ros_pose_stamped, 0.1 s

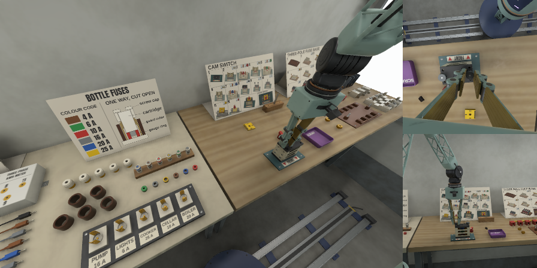R 569 36 126, 0 0 -100, -55 84 0, 23. Base. Camera 55 238 602, 65 24 -72, 35 -94 0
pose: {position: {x: 0.5693, y: 0.0358, z: 0.1259}, orientation: {x: 0.285, y: -0.958, z: 0.000, w: 0.000}}
gripper: {position: 0.0231}
base: {forward: 0.0000, left: 0.0000, turn_left: 0.000}

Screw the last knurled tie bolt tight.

pose: {position: {x: 0.5695, y: 0.0359, z: 0.1259}, orientation: {x: 0.282, y: -0.959, z: 0.000, w: 0.000}}
gripper: {position: 0.0344}
